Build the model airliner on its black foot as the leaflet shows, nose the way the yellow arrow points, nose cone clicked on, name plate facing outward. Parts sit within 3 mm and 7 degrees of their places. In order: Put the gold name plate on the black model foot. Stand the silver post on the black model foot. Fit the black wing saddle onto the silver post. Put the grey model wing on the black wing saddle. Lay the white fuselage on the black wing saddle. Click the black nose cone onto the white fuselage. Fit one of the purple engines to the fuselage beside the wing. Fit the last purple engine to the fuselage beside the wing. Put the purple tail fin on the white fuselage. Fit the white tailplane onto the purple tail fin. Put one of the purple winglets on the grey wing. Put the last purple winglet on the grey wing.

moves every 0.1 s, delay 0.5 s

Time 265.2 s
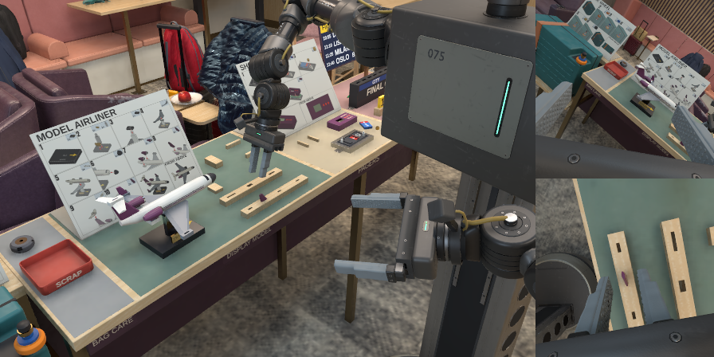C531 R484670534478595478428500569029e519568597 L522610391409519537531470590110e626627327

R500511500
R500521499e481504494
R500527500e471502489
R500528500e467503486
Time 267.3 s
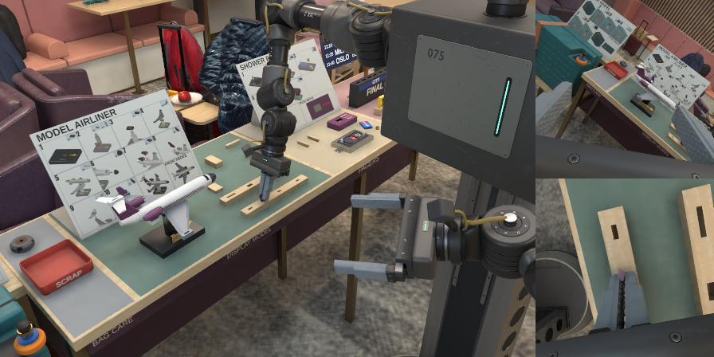C531 R486689535479595478428500569004e504572590 L522610391409519537531470590110e626627327

R477469468
R472474461
R471478460500499499500
R470481458
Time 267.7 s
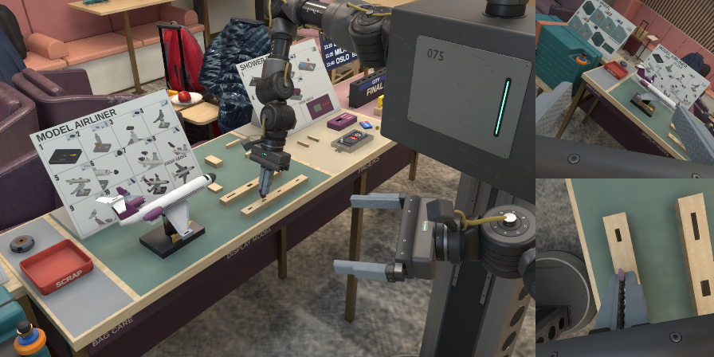C531 R486683534479595478428500569004e507569592 L521610392409519537531470590110e626627327

R470483457500499500500
R470485457
R469486456
R469489456501499500500e460506460
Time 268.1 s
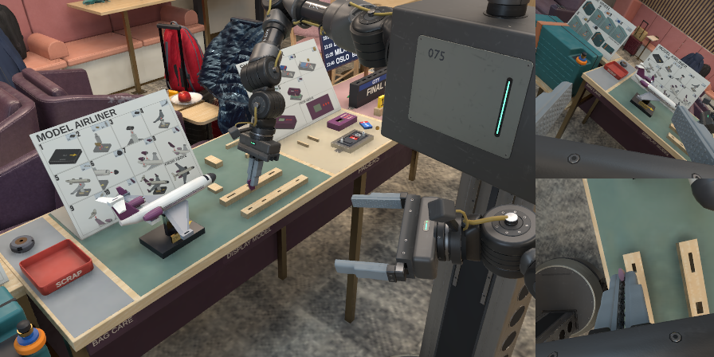C531 R478670522479595478428500569004e503569589 L522610391409519537531470590110e626626327

R469491455
R469493456
R471497458500499501500
R476503465
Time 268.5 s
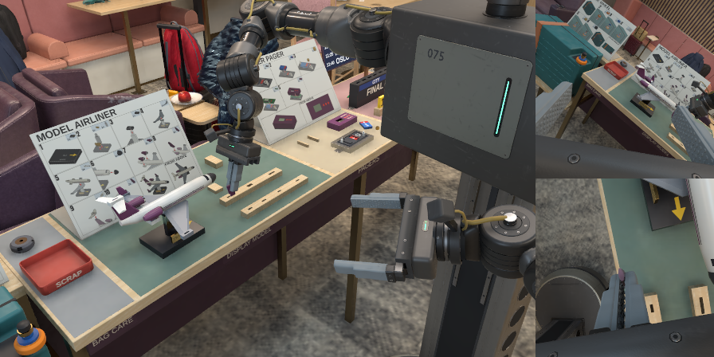C531 R466662504480595477427501568004e487575577 L522610392409519537531470590110e626626327

R483508475
R491506487
R497502496
hold
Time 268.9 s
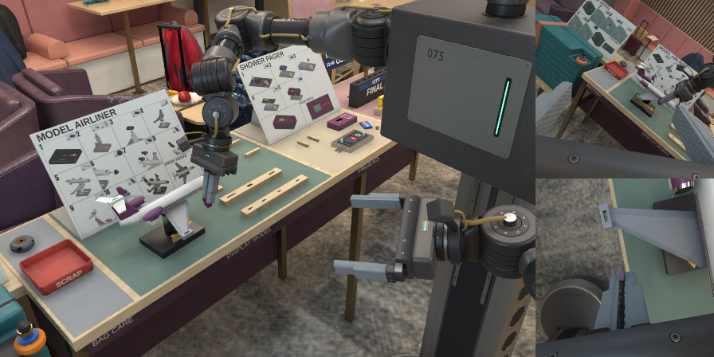C531 R454658485480595478426500567004e472577559 L521610391409519537531470590110e626626327

hold
R497502497
R493504493500500499500
R492506492
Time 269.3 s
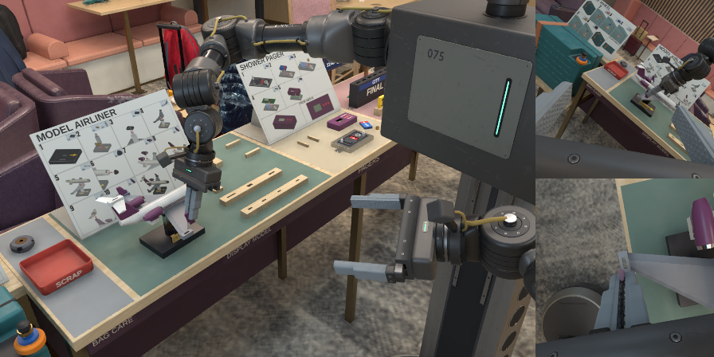C531 R446661473480595478425500567004e466580547 L521610391409519537531470590110e626626327

R493506494
R497506497
R500504499
R501503500
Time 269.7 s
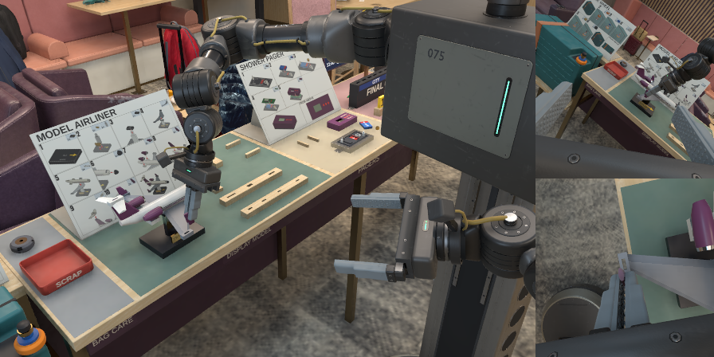C531 R446661473479595477426500567004e466580547 L522610392409519537531470590110e626626327

R500503500
R500503500
R500503500
R500503500
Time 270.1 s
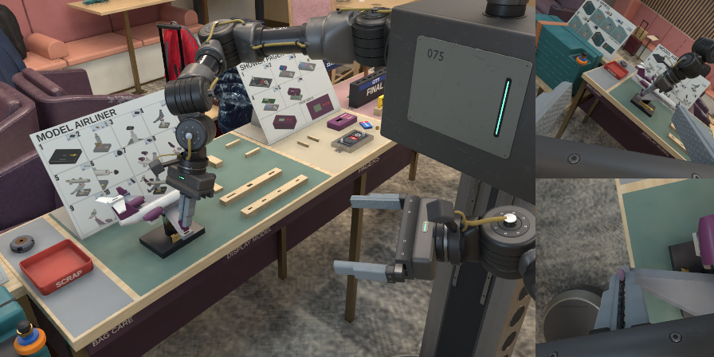C531 R443663470480595477425500567004e465581544 L521610391409519537531470590110e626626327

R500503501
hold
R500501500
hold
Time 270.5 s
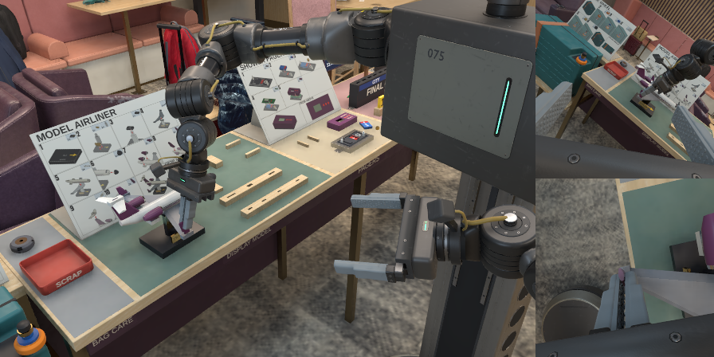C531 R443665470480595477425500567004e465582544 L522610391409519537531470590110e626626327

hold
R501502500
R501504501500499500515
R501503501
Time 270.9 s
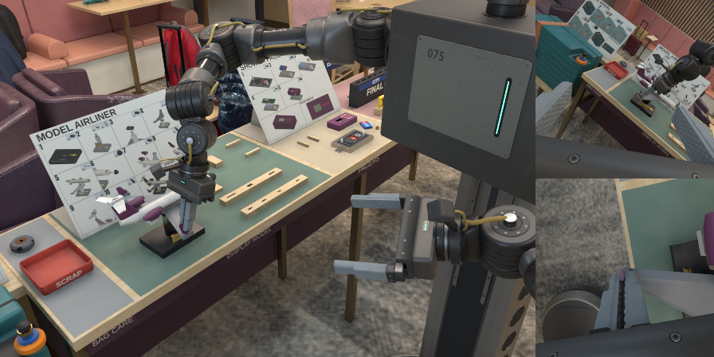C531 R443666470480595477425500567004e465582544 L522610391409519537531470590110e626626327

hold
hold
hold
hold
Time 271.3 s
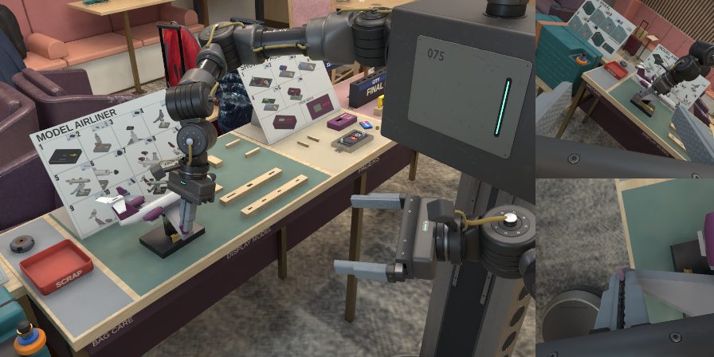C531 R443667470480595477425500567004e465583544 L522610391409519537531470590110e626626327

R500498500
R501489500
R502478503
R509473515
R517473528
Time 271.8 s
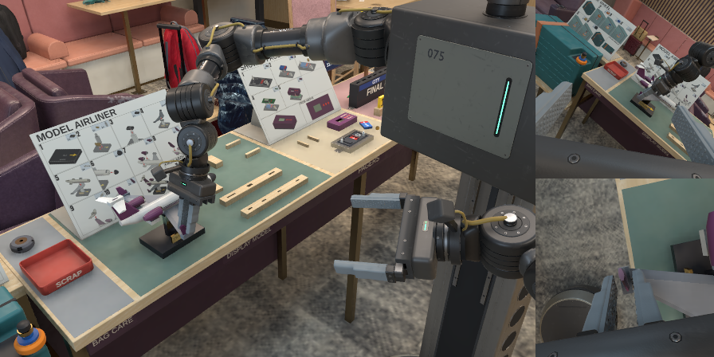C531 R444667470480595477425500566019e465583544 L522610391409519537531470590110e626626327

R523478538
R525483543
R526487544
R526489544
